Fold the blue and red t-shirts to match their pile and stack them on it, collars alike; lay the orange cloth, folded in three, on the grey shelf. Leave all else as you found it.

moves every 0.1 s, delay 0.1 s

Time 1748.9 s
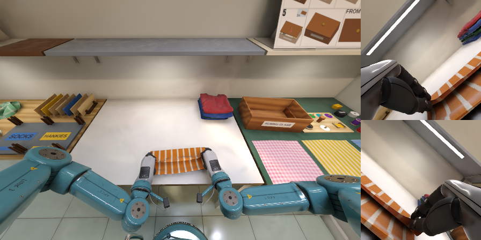C546 R526630314491577563490436576000t516537625i521550626m504549625e603587262 L469630308498577564503564423000t514464626i521451625m505450626e406581279 E500546

hold
hold
Li498521489
hold
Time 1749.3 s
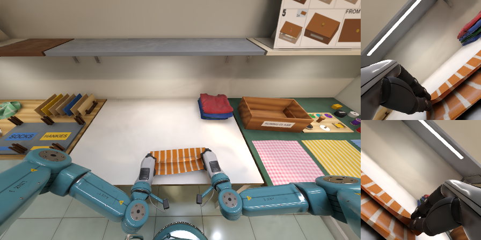C546 R526630314492577564490436576000t516537625i521550626m504549625e603587262 L469631308499576565502565424000t514463626i521451625m504451625e406581279 E500546

hold
hold
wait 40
R501500500497500500500 L500500500496499500500
R501499499493500499500t503527488i498484492m501495496 L500500499493499500500t504470487i499515493m501504497e493500496
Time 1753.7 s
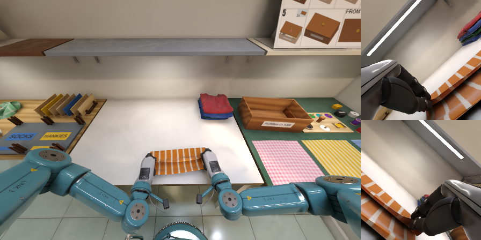C546 R526631314492577563490436576000t516537625i521550626m504549625e603587262 L469631308498577564502564423000t514463626i521450625m504451625e406581279 E500546

R500498500492500499500t500504496i500506500m500512500 L500498500492500500500t502494496i500491501m500488500
R499497501492500499500t499481500i500521501m500528502 L500497501492500500500t501517499i501479501m500474501e491497496
R500497502492500499500t499476499i499525500m501523500 L501497502492500499500t501525499i503475500
R500497502492500499500t500474500i499521499m501516499 L500498502492500499500t500527500i502480499m500484500
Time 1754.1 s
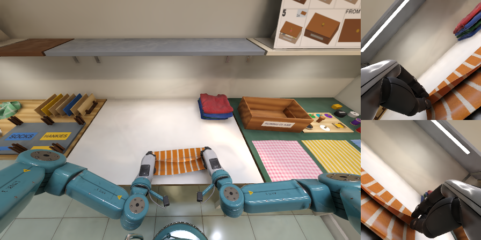C546 R526630313493584554489446583016t515532624i521561626m503566627e604585264 L469630308498584554503554416015t515466624i520438626m504435626e403580277 E500546

R500497503492500499500t500488500i500514499m501509499 L500497502492500500500t500514500i501487499m500490500
R499497503492500499500i500506500m500506500 L500497502492501500500t500504500
R499498502492500498500 L500497502492500500500i500497500m500496500
R499498502492500498500t500501500e499492510 L500498502492500500500
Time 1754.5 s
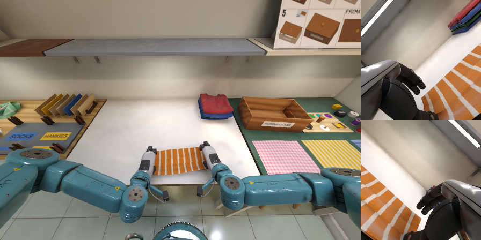C546 R526629314494590543488456589050t515514625i521579626m504578625e604582266 L469629308499590544502544410051t515486625i521421625m504421626e401577278 E500546

R500498502491500499500 L500499503492500500500
R499498502492500499500 L500498503492500499500
R499499502492500499500 L500498502492500499500
R499499503492500499500 L500499502492500500500
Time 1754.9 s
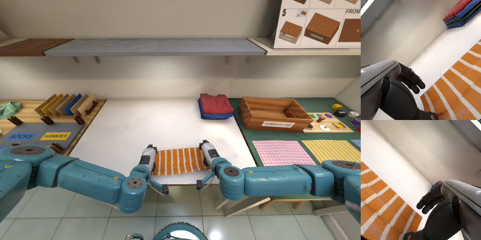C546 R526629314496595532488468594050t515514624i521579626m504579625e603579270 L469629309499595533503533405051t515486625i521421625m504420625e399574279 E500546

R500499503492500499500 L500500503492500500500e498490505
R500500503492500499500 L500500503491500500500
R499501502492500499500 L499501503491500500500
R499501503492500499500 L500501503492500499500
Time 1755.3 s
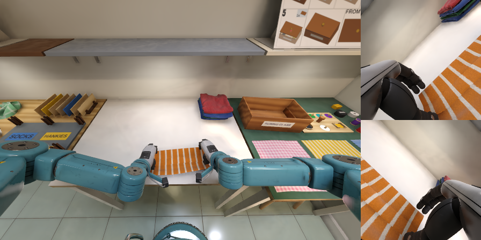C546 R526629315497598520487480597050t515514624i521579626m504579625e603577272 L469629310499598520503520402051t515486625i521421625m504420625e398571280 E500546

R500501502492500499500 L500501502492500499500
R500501501492500499500 L500501501493500500500
L500501501495500500500
hold
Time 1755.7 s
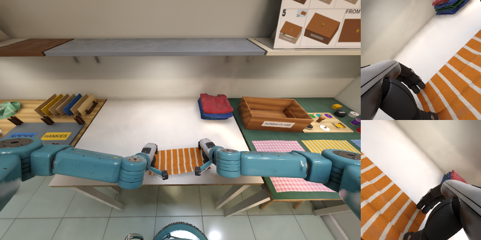C546 R526629316499600509487491599050t515514624i521579626m504579625e602575274 L469630310500600509503509400051t515486625i521421625m504420625e398569281 E500546

hold
hold
R500504501498500500500 L499503500499500500500
R500508501496500499500 L499506501497500500500
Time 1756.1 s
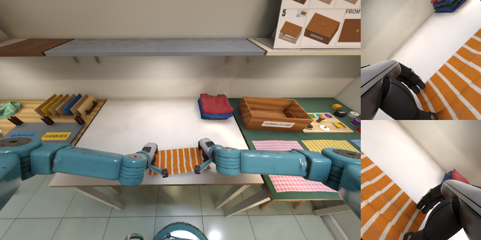C546 R526629315499600509487491599050t515514624i521579626m504579625e602575274 L469630310500600508503508400051t515486625i521421625m504420625e397569281 E500546

R500509501495500499500 L499509501495500500500
R500509501495500499500e498497504 L500509501495500499500
R500507501496500500500 L500507500496500499500
R500506501498500500500 L499506500
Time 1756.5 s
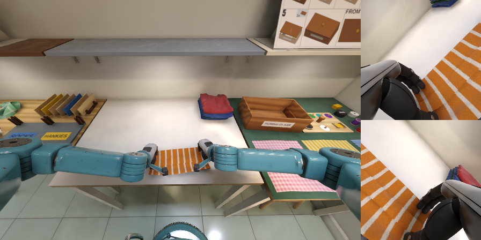C546 R526633316500600502487498599050t515514624i521579626m504579625e601575276 L469633310500600502503502400051t515486625i521421625m504420625e397569281 E500546

R500504500499500500500 L500505500499500500500
R500503500 L500503500
R501502497 L500501498
R501501493 L500501495500501500500
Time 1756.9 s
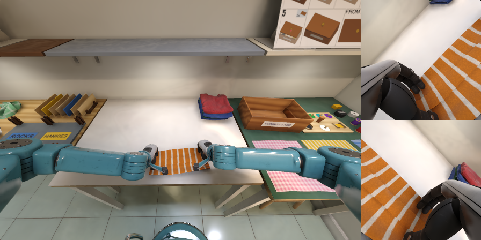C546 R526635316500600500487500599050t515514624i521579626m504579625e600575275 L468635310500600500503500400051t515486625i521421625m504420625e397570280 E500546

R501501490500501500500 L501501492m500501500
R501501487499502500500 L500501491500502500500
R500501486499502500500 L500500490e499499501
R500500486500502500500i501500499 L500500490499502500500e499499500
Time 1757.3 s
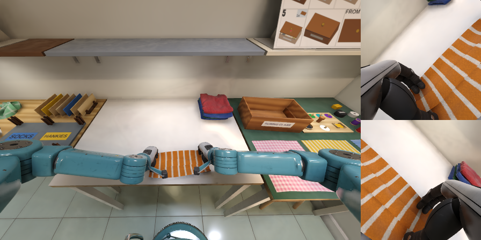C546 R526635311500600500489500599050t515514624i521579626m504580625e601577274 L469635307500600501501501400051t515486625i521421625m504420625e397570280 E500546

R501501486500502500500 L501501490499502500500e499501499
R501501486 L501501490500502500500
R500501486499502500500 L500501490
R500500486 L500500490500501500500
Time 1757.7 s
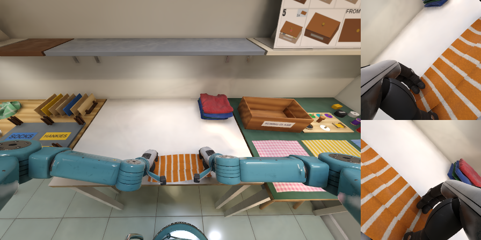C546 R526635305500600500491500600050t515514624i522579625m504580625e602579272 L469635303500600501498501400050t515486625i521421625m504421625e396571279 E500546

R500500486500502500500i499500501m500499500 L501500490499502500500
R501501486 L501500491
R500501487500502500500e499502499 L500501490500502500500
R501501487 L500501490500502500500
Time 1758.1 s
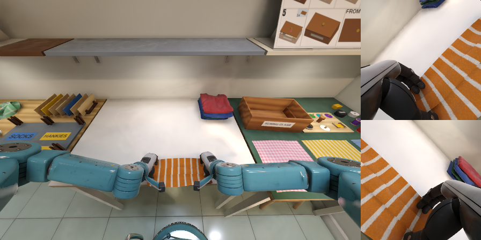C546 R526635299500600500494500600050t515514624i521579626m504580625e601580271 L469635298500600500496500400050t515486625i521421625m504421625e396572278 E500546

R500500486499502499500 L500501490500502500500
R501500487 L501500490
R500501489500501500500m499498499 L501500492500501500500
R501500493500501500500 L500500495
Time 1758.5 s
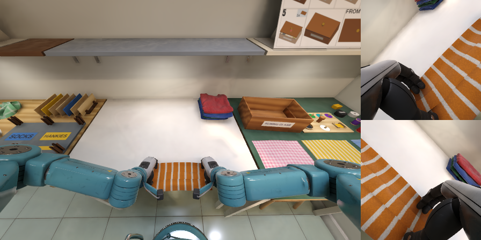C546 R527635294500600500496500600050t515514624i521579626m504580625e601582270 L469635294500600500493500400050t515486625i521421625m504421625e395573277 E500546

R500497496 L500497498499501500500
R500492499 L500492499
R500487499m501501501 L500487500500500500500e500492505
R500485499 L500485499
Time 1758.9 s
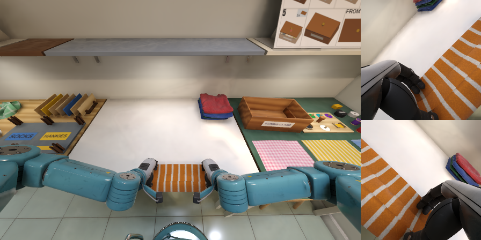C546 R527632292500600500497500600049t515514624i521579626m503578624e601582270 L469632293500600500492500400050t515486625i521421625m504421625e395571278 E500546

R500489499 L500489499
hold
hold
hold
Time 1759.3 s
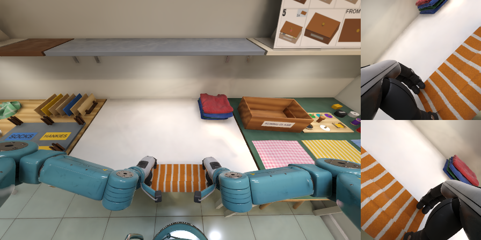C546 R527629292500600500497500600050t515514624i521579626m504579625e601581271 L469629293500600500492500400050t515486625i521421625m504421625e395570278 E500546

B496500500
B485500500
B470500500
B457500500
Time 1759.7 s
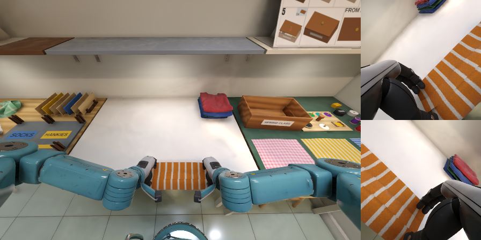C546 R527629291500600499497501600050t515514624i521579626m504579625e601581270 L469629292500600500492500400050t515486625i521421625m504421625e395570278 E500546

B449500500
L500500499 B447500499
B450500499
B459500500
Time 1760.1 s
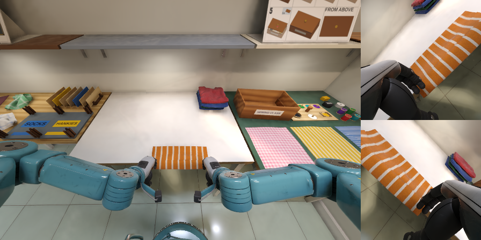C546 R527629292500600500497500600050t515514624i521579626m504579625e601581271 L469629293500600500492500400050t515486625i521421625m504421625e395570279 E500546

B472500500
B488500500
hold
hold
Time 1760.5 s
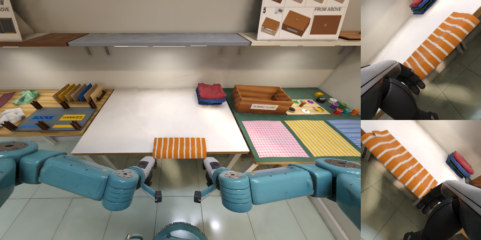C546 R527629292500600500497500600050t515514624i521579626m504579625e601581271 L469629293500600500492500400050t515486625i521421625m504421625e395570279 E500546

hold
hold
hold
hold
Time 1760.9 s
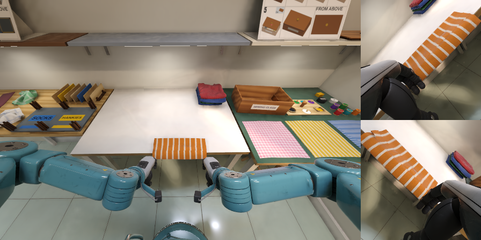C546 R527629292500600500497500600050t515514624i521579626m504579625e601581271 L469629293500600500492500400050t515486625i521421625m504421625e395570278 E500546

R500501502503500500500 L500501502503500500500
R500502504507500500500 L500502504507500499500
R500504506511499501500 L500504505511500499500
R500505507514499501500 L500505507514500499500
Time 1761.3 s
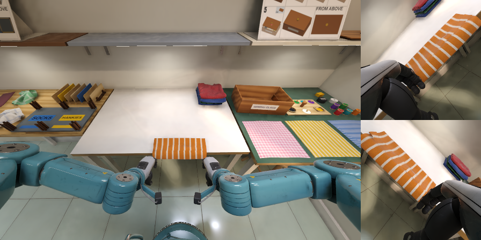C546 R527630294500600509497491600050t515514624i521579626m504579625e601582269 L469630295501600509492509401050t515486625i521421625m504421625e395572277 E500546

R501505508515499501500 L500505507515500499500
R501505508515499501500 L500505508515500499500
R500505508515499501500 L500505508515501499500e504508497
R500506508515499501500 L500505507515501499500e504508498
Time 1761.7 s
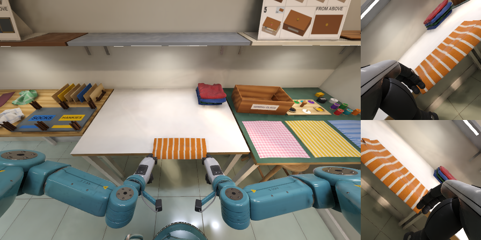C546 R527632298498595531496469595050t515514624i521579626m504579625e602585266 L469632299503595531492531405050t515486625i521421625m504421625e396576275 E500546

R500506508515499501500 L500505507515500499500e505510496
R500506508515499501500 L500506508515500499500
R500505508515499501500e497505497 L500506508515500499500e503513491
R501506508515499501500e497505498 L499506508515500499500e501516488
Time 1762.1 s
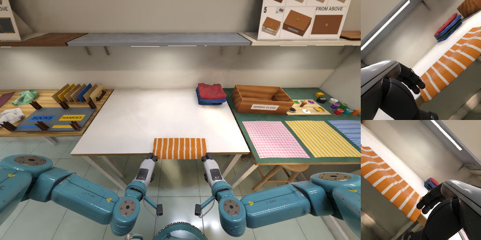C546 R527634302497586551495449586050t515514624i521579626m504579625e601588264 L469634303504586551493551415050t515486625i521421625m504421625e398581273 E500546

R501506509515499501500e496506497 L499506508515500498500e502515489
R500506508515499501500e495507497 L500506508515501499500e503514490
R500505506512499501500 L500505506512501499500e503512490
R500503504508499501500 L500503504508500499500e502509492
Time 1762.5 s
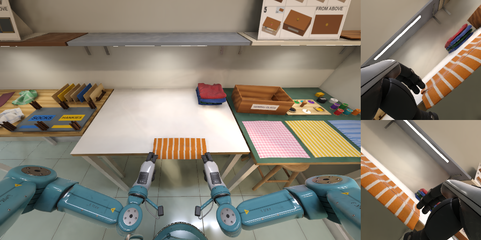C546 R527635306495573568494432573050t515514624i521579626m504579625e599590263 L469635307506573568493568427050t515486625i521421625m504421625e399587268 E500546

R501502503 Le501504495
R500501501 L501500501501500500500
L500501500
R500500500
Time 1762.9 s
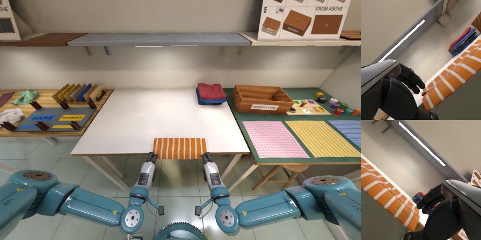C546 R527636307494571570494429571050t515514624i521579626m504579625e598591263 L469636307506571570494571430050t515486625i521421625m504421625e399589267 E500546

hold
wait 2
R500500501
hold
hold
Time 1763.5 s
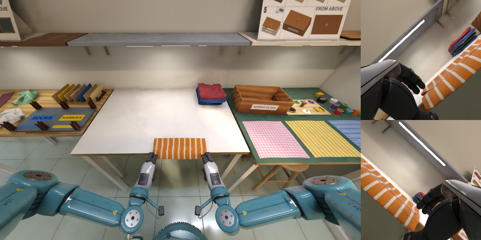C546 R527636307494571570494430571050t515514624i521579626m504579625e598591263 L469636307506571570494571429050t515486625i521421625m504421625e399589267 E500546

hold
R500501501502500500500t500495500i500505500m500505500 L500502502502500500500t500505500i500495500m500494500
R499503503504500500500t500489500i500510500m500511500 L500504503504500500500t500510500i500490500m500489500
R499505506506500501500t500490500m500510500 L500505505506500499500
R500506508507500501500 L500505508506500499500i500494500
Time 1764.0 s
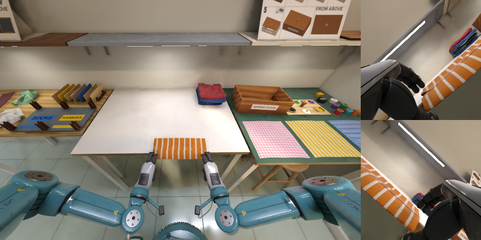C546 R527637308494568573494427568063t515508625i521586626m504586626e597592263 L469637308507568573494573432063t515492625i521414625m504414625e401590266 E500546

R500506510507500501500 L500505511507500500500
R500505512507500501500 L500505513507500500500
R500504515506500500500 L500504514506500499500
R500503517504500500500 L499503516504500499500
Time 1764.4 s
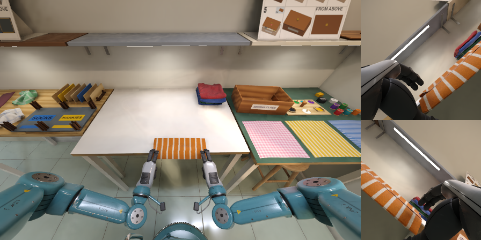C546 R527639313493560580495420560070t515504624i521589626m504590625e594593263 L469639314507560580494580440070t515496625i521411625m504410625e403591267 E500546

R500502518503500500500 L500502518503500500500e505498507
R500502518 L500502519501500500500e505496509
R500500517 L500501517
R500498515e498495508 L500499514
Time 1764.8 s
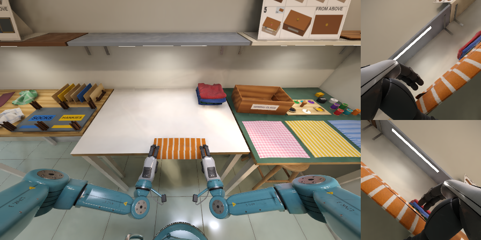C546 R527639321493557582495418557070t515504624i521589626m504590625e592593265 L469640321507557582495582443071t515496625i521411625m504410625e405590269 E500546

R500498510 L500498509
R500497505 L500497505
R500495501 L500494502
R500493499 L500492500
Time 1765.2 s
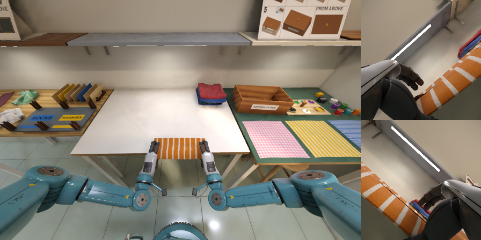C546 R527638325493557582495418557070t515504624i521589626m504590625e592592267 L469638325507558581495582443071t515496625i521411625m504410625e405589271 E500546

R501491498 L499492498
R501491496 L500491496
R500491495 L500490495
R499490496 L500490496
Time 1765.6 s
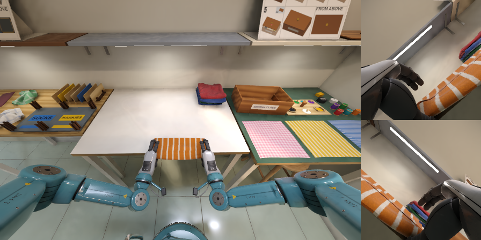C546 R527635323493557582495418557070t515504624i521589626m504590625e594590267 L469635324507558581495582443071t515496625i521411625m504410625e403588270 E500546

R500490498 L500491498
R500492500 L500492500
R500494500 L500493500
R500495500 L500495500
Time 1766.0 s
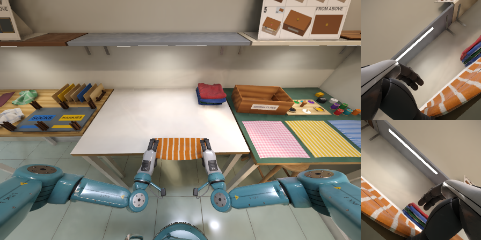C546 R527631323493557582495418557070t515504624i521589626m504590625e596589267 L469631323507558581495582443071t515496625i521411625m504410625e401587271 E500546

L500497500
hold
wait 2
Rt500505500i500497500m500495500 Lt500497500i500505500m500505500
L500501499
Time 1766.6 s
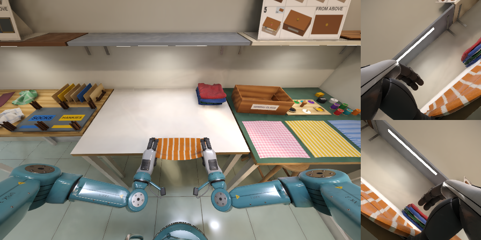C546 R527630323493557582495418557070t515504624i521589626m504590625e596589267 L469630323507558581495582443071t515496625i521411625m504410625e401586271 E500546

R500502499t500505500m500495500 L500502499t500497500m500505500
R500503498t500505500i500497500m500495500 L500503498t500497500i500505500m500505500
R500503498t500504500i500497500m500495500 L500503498t500497500i500505500m500505500
R500502498t500504500i500497500m500495500 L500502498t500497500i500505500m500505500
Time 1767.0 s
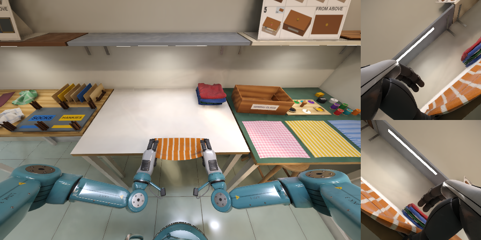C546 R527631322493557582495418557059t515510624i521585626m504583626e596589266 L469631322507557582495582443061t515492625i521417625m504417625e401587270 E500546

R500502498t500504500i500496500m500495500 L500502498t500497500i500505500m500505500
R500502498t500504500m500495500e498499502 L500503498t500496500i500505500m500505500
R500503498t500504500i500496500m500495500 L500503498i500505500m500505500
R500503499t500504500i500495500m500495500 L500502498t500496500i500505500m500505500
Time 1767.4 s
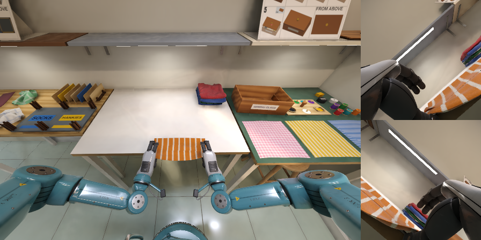C546 R527632321493557582495418557050t515514624i521581626m504577626e595590267 L469632321507557581495582443051t515489625i521423626m504423625e402588270 E500546

R500503498t500504500i500495500m500495500 L500502498t500496500i500505500m500505500e502500503
R500502498t500504500i500495500m500495500 L500502499t500495500i500506500m500505500
R500502498t500504500i500494500m500495500 L500502499t500495500i500505500m500505500
R501502498t500504500i500494500m500495500 L499503498t500495500i500506500m500505500
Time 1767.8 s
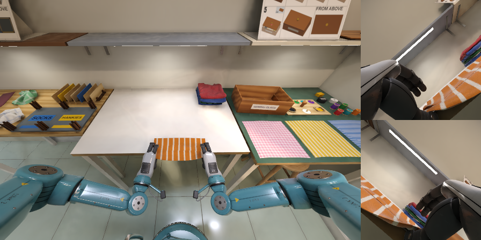C546 R527632321493557582495418557039t515519624i521575626m504571626e595590266 L469632321507557581495582443040t515484625i521430626m504429625e402588270 E500546

R501502498t500504500i500493500m500495500 L499503498t500495500i500506500m500505500
R500503499t500504500i500493500m500495500 L500502498t500494500i500506500m500505500
R500503499t500504500i500493500m500495500 L500502498t500494500i500506500m500505500
R500502498t500505500i501493500m500494500 L500503498t500494500i500506500m500505500
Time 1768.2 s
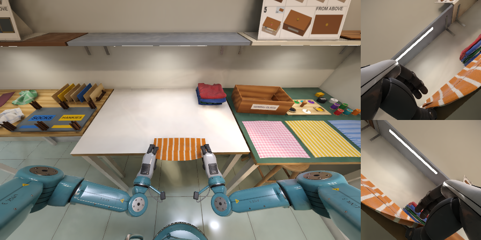C546 R527634320493557582495418557028t516523625i521567626m504565626e595591266 L469633320507558581495582443028t515478625i521436626m504435625e402588270 E500546

R500502498t500505500i501493500m500494500 L500503499t500494500i500506500m500505500
R500502498t499505500i500493500m500494500 L500502499t500494500i500506500m500505500
R500502498t499505500i500493500m500494500 L500502498t500494500i500506500m500505500
R500503498t500505500i500493500m500494500 L500502498t499494500i500506500m500506500
